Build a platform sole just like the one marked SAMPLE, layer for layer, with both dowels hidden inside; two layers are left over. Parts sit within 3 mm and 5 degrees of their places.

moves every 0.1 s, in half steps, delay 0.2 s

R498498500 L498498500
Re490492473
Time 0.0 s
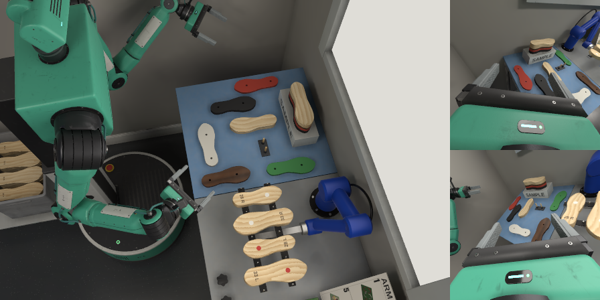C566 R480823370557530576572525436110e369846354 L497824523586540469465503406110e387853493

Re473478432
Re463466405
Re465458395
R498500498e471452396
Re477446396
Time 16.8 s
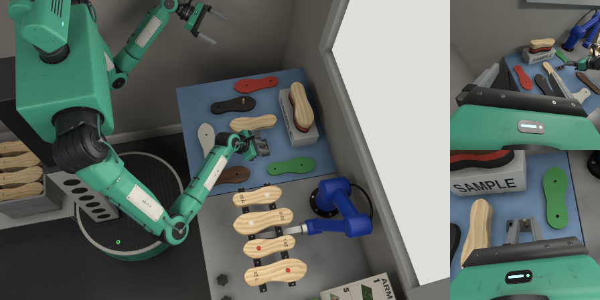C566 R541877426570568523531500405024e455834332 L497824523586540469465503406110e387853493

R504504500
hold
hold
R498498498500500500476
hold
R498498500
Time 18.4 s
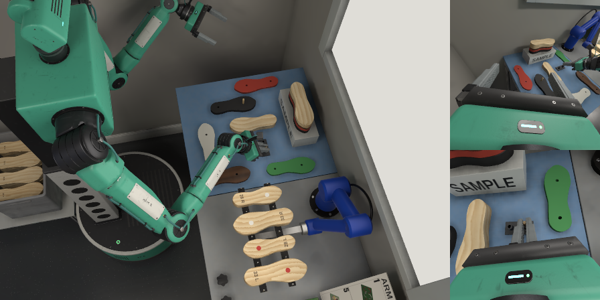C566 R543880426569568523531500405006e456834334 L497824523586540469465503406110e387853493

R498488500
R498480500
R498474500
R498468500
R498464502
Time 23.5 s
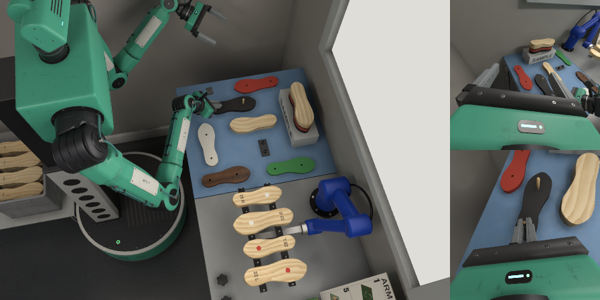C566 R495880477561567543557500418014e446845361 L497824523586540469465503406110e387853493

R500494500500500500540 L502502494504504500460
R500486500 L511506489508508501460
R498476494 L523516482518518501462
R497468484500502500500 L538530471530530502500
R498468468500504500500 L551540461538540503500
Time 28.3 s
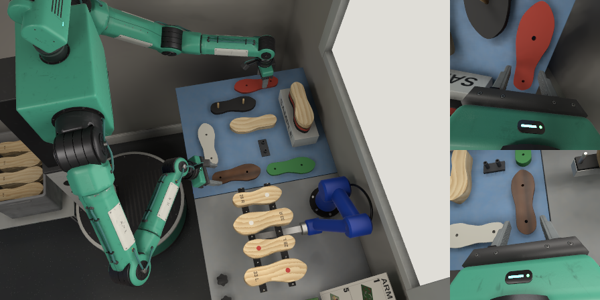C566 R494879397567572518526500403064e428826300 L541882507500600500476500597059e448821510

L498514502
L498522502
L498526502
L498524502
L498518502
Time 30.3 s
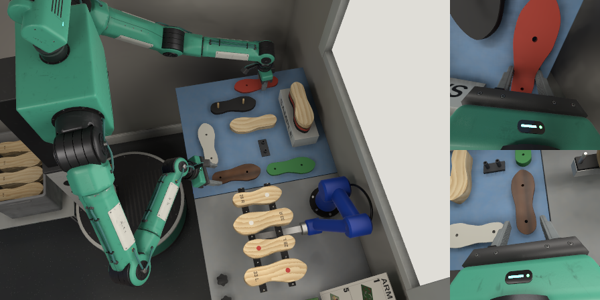C566 R494879397567572518526500403064e428826300 L541891508500600500476500597048e449820508

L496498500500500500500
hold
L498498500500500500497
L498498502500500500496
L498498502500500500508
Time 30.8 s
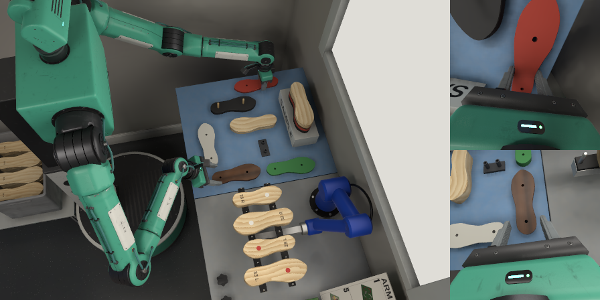C566 R494879397567572518526500403064e428826300 L541891508500600500476500597045e449820508

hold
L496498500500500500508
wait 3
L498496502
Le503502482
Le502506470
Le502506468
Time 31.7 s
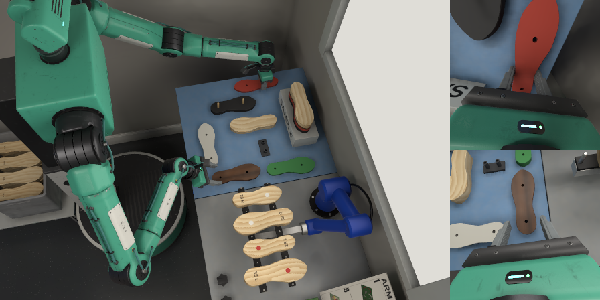C566 R494879397567572518526500403064e428826300 L541890508500600500476500597043e449820508

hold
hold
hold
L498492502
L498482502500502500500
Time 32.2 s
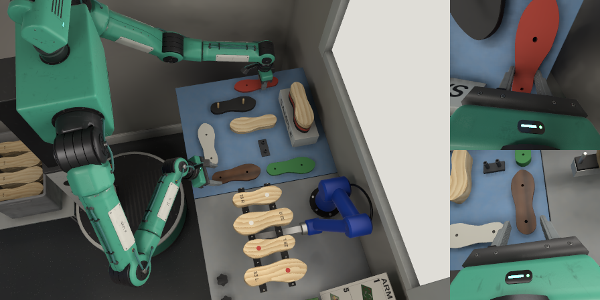C566 R494879397567572518526500403064e428826300 L541890508500600500476500597043e449822503

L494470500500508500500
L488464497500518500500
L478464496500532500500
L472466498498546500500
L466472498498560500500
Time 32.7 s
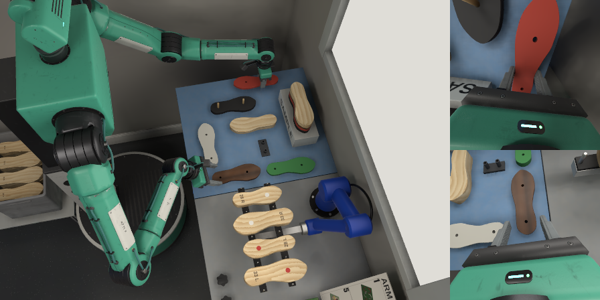C566 R494879397567572518526500403064e428826300 L540884507500600500486500599043e447823504

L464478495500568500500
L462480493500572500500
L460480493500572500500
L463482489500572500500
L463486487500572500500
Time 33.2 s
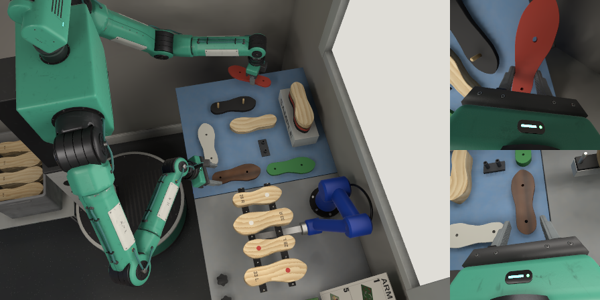C566 R494879397567572518526500403064e428826299 L531878506500600500543500590043e439828512

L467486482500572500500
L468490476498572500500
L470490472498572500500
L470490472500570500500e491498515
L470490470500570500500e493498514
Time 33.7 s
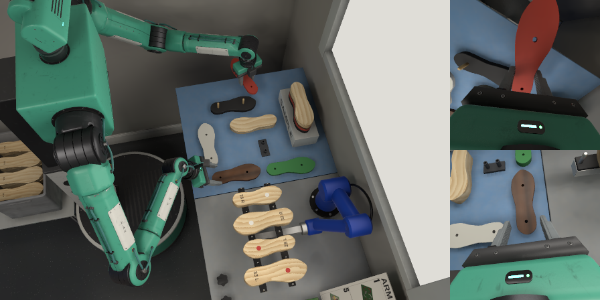C566 R494879397567572518526500403064e428826300 L523875501500600500590500544043e433830520

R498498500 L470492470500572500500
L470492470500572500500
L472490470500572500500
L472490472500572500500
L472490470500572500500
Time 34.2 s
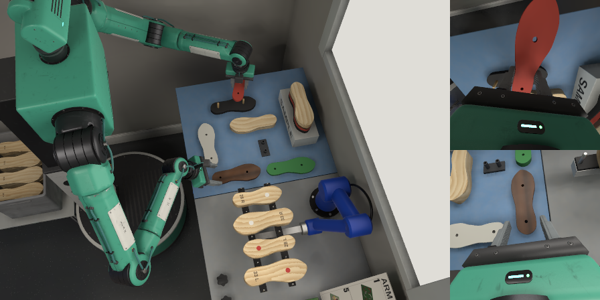C566 R494879397567572518526500403064e428826300 L516873492500600500598500479043e430829526

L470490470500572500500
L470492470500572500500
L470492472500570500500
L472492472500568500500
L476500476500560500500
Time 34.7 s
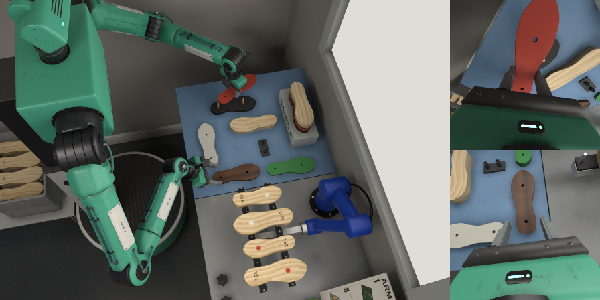C566 R494879397567572518526500403064e428826300 L508871484500600501563501422043e430826531

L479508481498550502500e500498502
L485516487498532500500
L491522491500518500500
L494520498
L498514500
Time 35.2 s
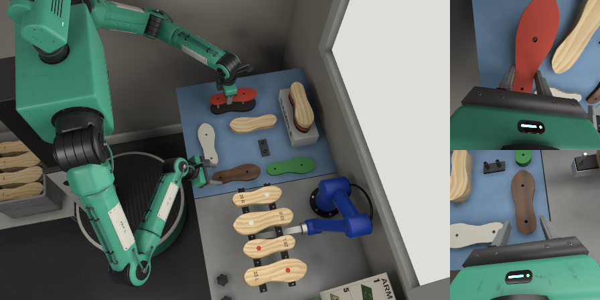C566 R494879397567572518526500403064e428826300 L504873479500600500524500403043e430824534

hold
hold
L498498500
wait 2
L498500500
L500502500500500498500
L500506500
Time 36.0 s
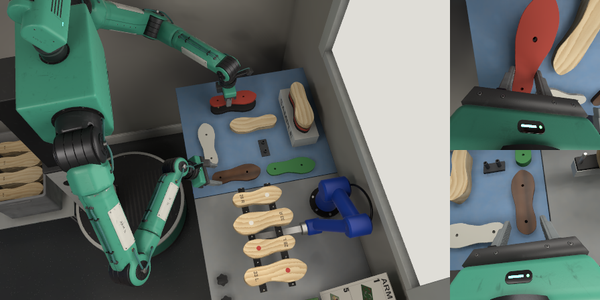C566 R494879397567572518526500403064e428826300 L504876479499600501522501402043e429825533

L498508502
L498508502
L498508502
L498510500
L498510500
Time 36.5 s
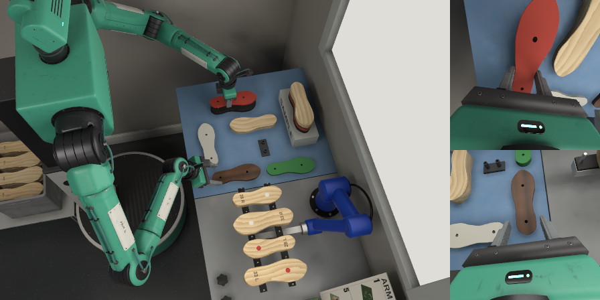C566 R494879397567572518526500403064e428826300 L504878479500600501522501402043e429825533

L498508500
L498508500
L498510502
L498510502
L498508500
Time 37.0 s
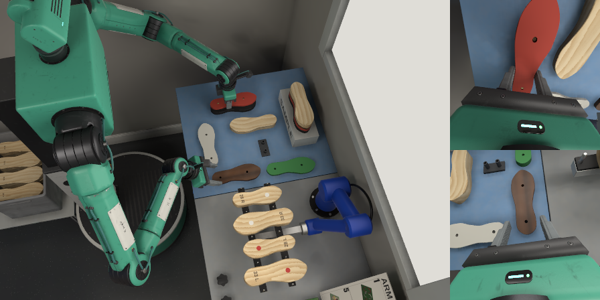C566 R494879397567572518526500403064e428826300 L504881479500600501522501402043e429826533

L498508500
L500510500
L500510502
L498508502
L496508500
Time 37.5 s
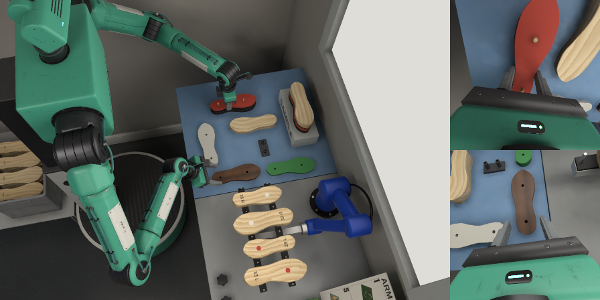C566 R494879397567572518526500403064e428826300 L504884479500600501522501402043e428827532

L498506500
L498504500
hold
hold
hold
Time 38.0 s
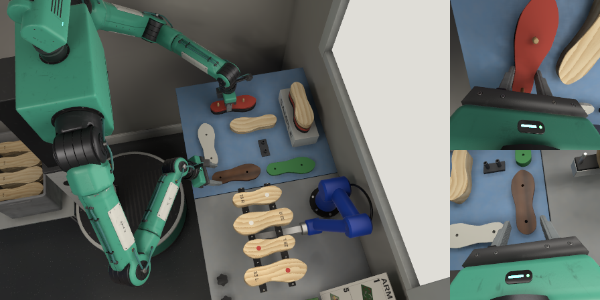C566 R494879397567572518526500403064e428826300 L504886479500600501522501402043e428827531

R508498503 L498500500500500500523
R518500505
R535504510
R545508513500502500500 L498496502
R549514513 L498490502
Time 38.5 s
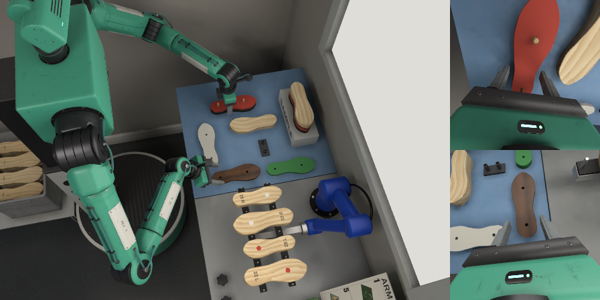C566 R497879398567572518526500403064e429826300 L504886479500600501522501402066e428827531

R539520511 L500480502500498500500
R524524508 L502466502500496500500
R510524503 L508454507500492500500
R502518500 L523450518500480500500
R500510500502500500460 L538454531500468500500
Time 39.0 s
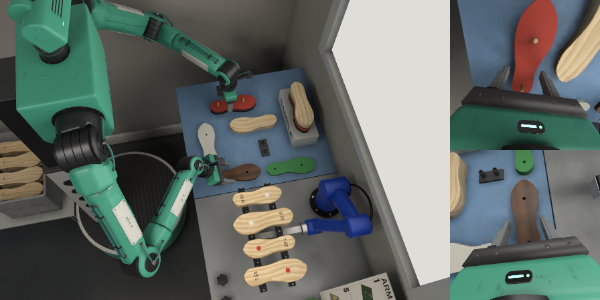C566 R507885401567572517525500403064e434829306 L505881479500600501524501403066e429826532

R498506500500500500460 L555464544500456500500
R498500500500500500460 L566474557500448500500
R498498502500500500490 L569480567500450500500
R498498500500500500490 L569482577500454498500
R498498502500500500490 L562486585500460498500
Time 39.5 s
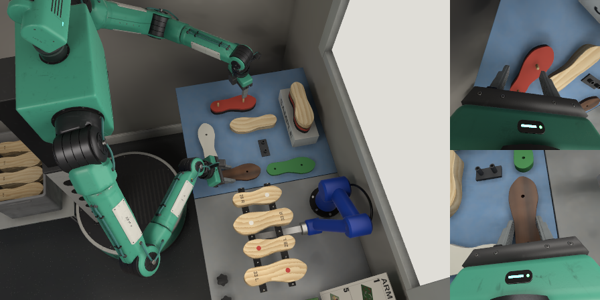C566 R508887401567572518525500403048e434830307 L518872490499600500557501418066e434822532

L558488590500468498500
L553490596500476500500
L549492598500480498500
L540494589500486498500
L533494574502490498500
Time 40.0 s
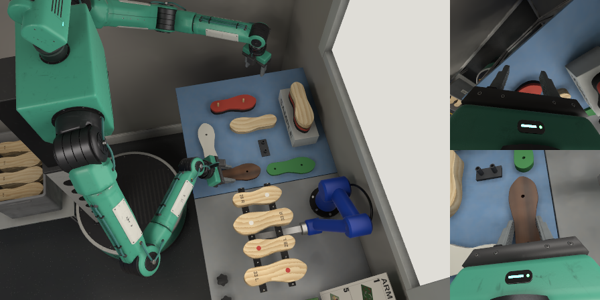C566 R508887401567572517525500403048e434830307 L534869514499600499579500439066e442815532

L522494554502492498500
L514496533
L505498516500498500500
hold
hold
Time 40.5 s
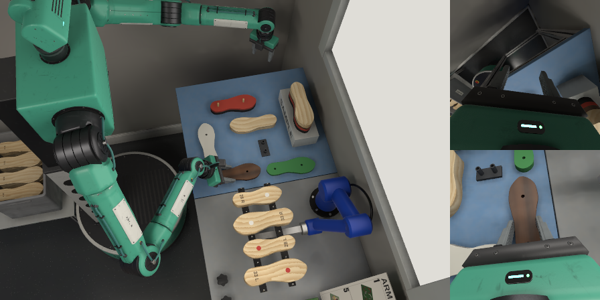C566 R508887401567572517525500403048e434830307 L541868529500600500584500446066e447808533

hold
R498492500
R498482500
R498466506
R499456516
R497450536
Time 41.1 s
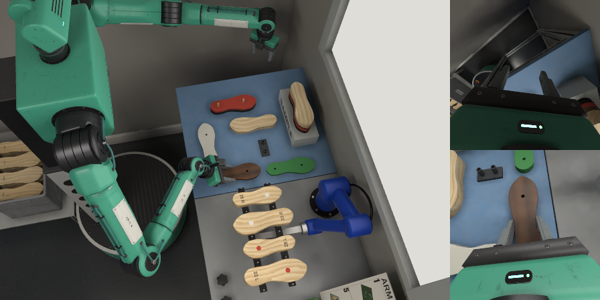C566 R507886401567572517525500403048e434829306 L541868529500600500584500446066e448808533

R496454556
R497466578500502500500e519540570
R495478594
R495484602500502498500
R495488606
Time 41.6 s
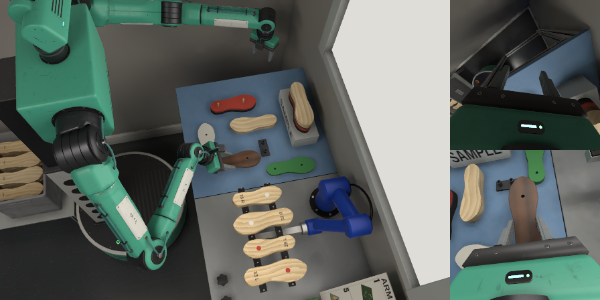C566 R507875412567572517524500403048e439833315 L541868529500600500584500446066e448808533

R493490606
R493490604
R495490604500502500500
R495488604e512514609
R495488604e509508607
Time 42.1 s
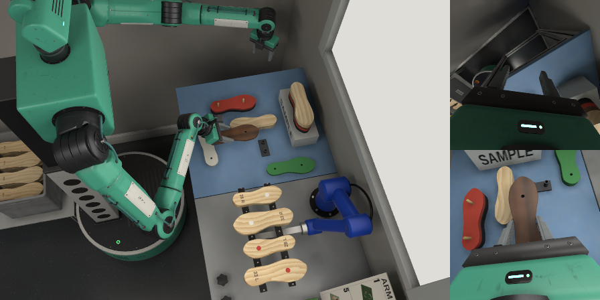C566 R506872440568571516523500403048e444843341 L541868529500600500584500446066e448808533

R495490602
R495492598
R494496590500502498500
R493502570
R495506548
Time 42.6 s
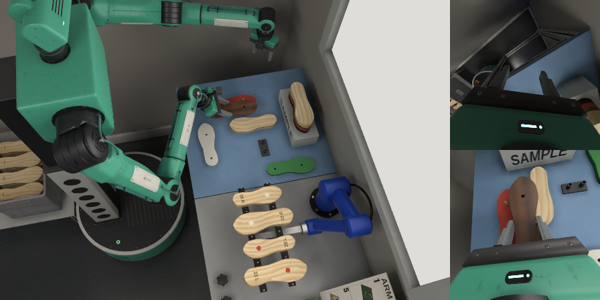C566 R505870468568572515522500403048e446844369 L541868530500600500584500446066e448808533

R498508522
R498508506
hold
R498500498
hold
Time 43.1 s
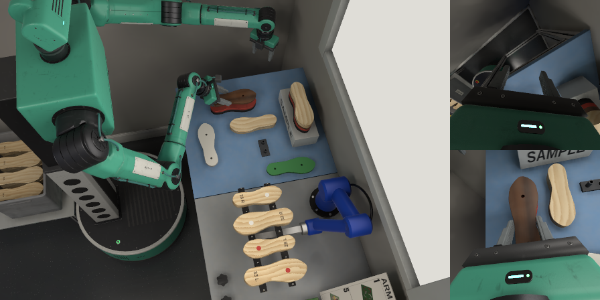C566 R504872480569571515521499402048e447843380 L541868530500600500584500446066e448808533

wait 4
R498496496
hold
R498498496
hold
hold
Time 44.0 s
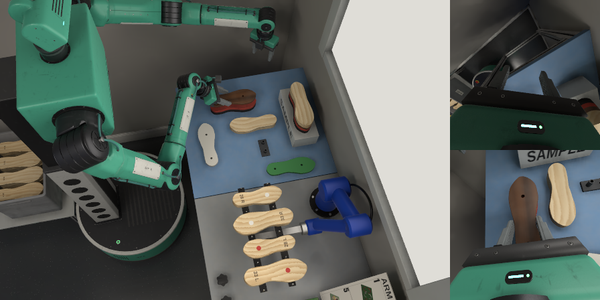C566 R504872479569571515521500402048e446843380 L541868530500600500584500446066e448808533

hold
R500498496
R502502496
R504504496
R502506498
R500506498
R498508498
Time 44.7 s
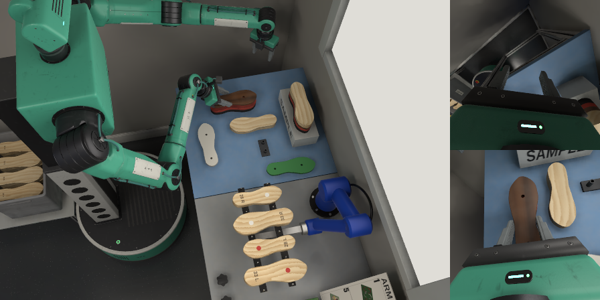C566 R505873479569571515521500402048e447843380 L541868530500600500584500446066e448808533

R496508498
R498508498
R498508498
R498508498
R498508496
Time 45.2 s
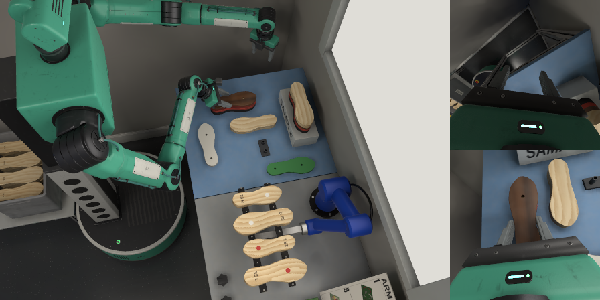C566 R505875479569571515521499402048e446843380 L541868530500600500584500446066e448808533

R498508496
R498508496
R498506498
R500504498
R500502498
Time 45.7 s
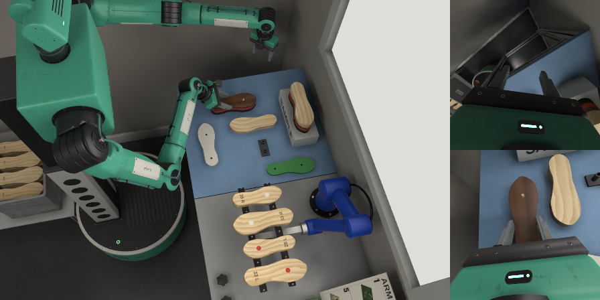C566 R505878479569571515521500402048e446843379 L541868530500600500584500446066e448808533

hold
R498500498500502500500
hold
hold
hold
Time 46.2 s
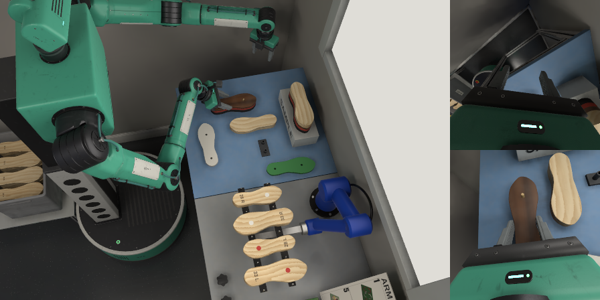C566 R505879479569571515521500402048e446843380 L541868530500600500584500446066e448808533

R500500498500500500519
hold
hold
hold
R498496498
R498488498
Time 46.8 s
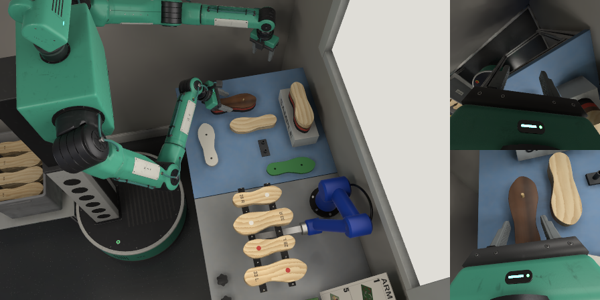C566 R505879479569571514521500402067e446843380 L541868530500600499584500446066e448808533

R498480498
R502466496500500502497
R507456492499500508500
R517456485497500516500
R530466476494502524500
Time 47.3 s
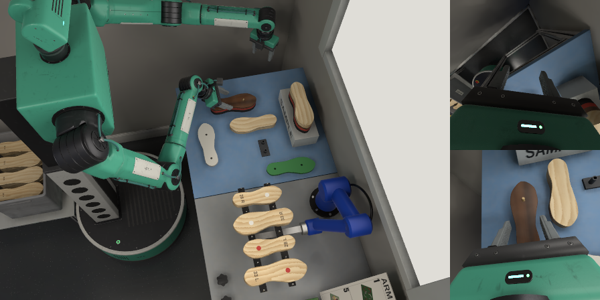C566 R506874479568572514521500402064e446843380 L541868530500600500584500446066e448808533

R544480467494502532500
R553492462493502536500
R557498458493502538500e539474511
R557500458493502538500e541470515
R555500458493500538500e547466515
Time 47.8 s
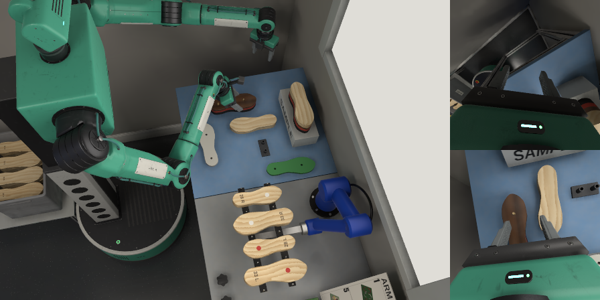C566 R515868473550586510520500402064e455838381 L541868530500600500584500446066e448808533

R555500458495500538500e551460518
R553506460495502538500e548456523
R547512463493502536500
R532520472494502528500
R521524479497502520500
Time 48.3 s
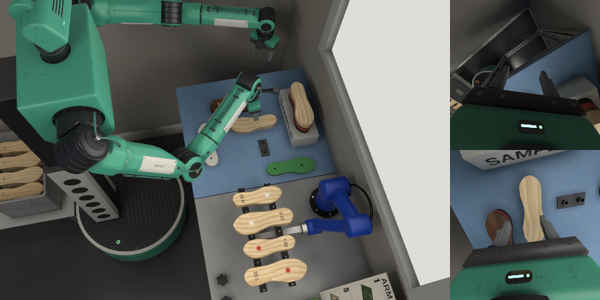C566 R532870461514599503519500402064e466829385 L541868530500600500584500446066e448808533

R509522487499500512500
R503516492
R498508496500500500500
R498502498
R498498498500500500500
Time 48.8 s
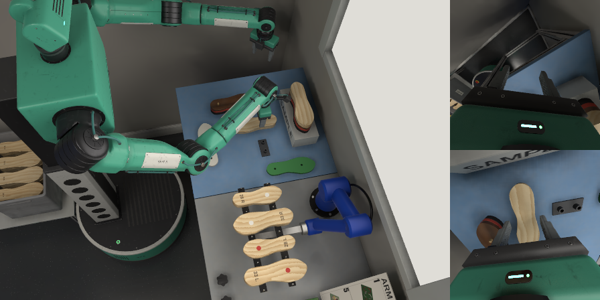C566 R537876458500600500519500402064e472823389 L541868530500600500584500446066e448808533

hold
hold
R500502498
R498506498
R498514498
R498522496
